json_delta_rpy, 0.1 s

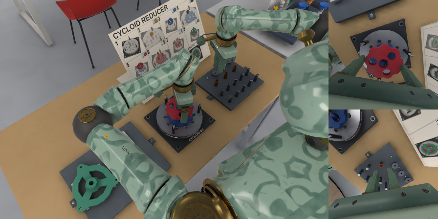R 520 -164 117, 0 0 -100, 98 -18 0, 25. L 442 55 93, 1 1 -100, 96 -29 0, 99. Base. Camera 66 308 754, 50 -25 -83, -48 -88 -2

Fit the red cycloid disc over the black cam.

{"left": {"grip": 0.85}}
